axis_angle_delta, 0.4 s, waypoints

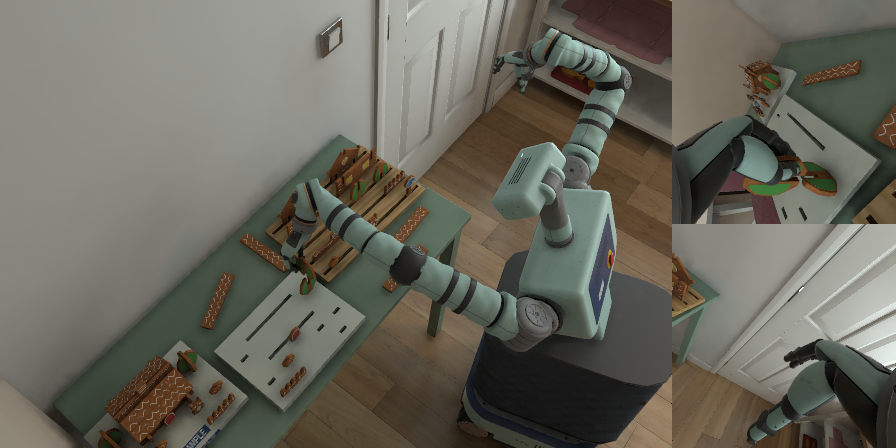R 379 -412 294, 0 0 -100, 87 -50 0, 81, tips 13 -10 103, 18 89 104, 3 90 105. L 716 255 140, -21 3 -98, -35 -94 4, 4, tips 13 -30 105, 17 -47 105, 3 -46 105. Base. Camera 223 1004 1647, 25 -50 -83, -92 -40 -4

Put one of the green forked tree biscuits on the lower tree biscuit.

right position: -0.1 0.1 0.0
left position: 0.0 0.0 -2.9; rotation: 0.84 -0.43 0.33 0.2; gripper: 0.0; thumb: 0.0 -0.9 -0.2; index: 0.1 0.5 -0.1; middle: 0.0 0.4 -0.2
base: 0.0 0.0 0.0
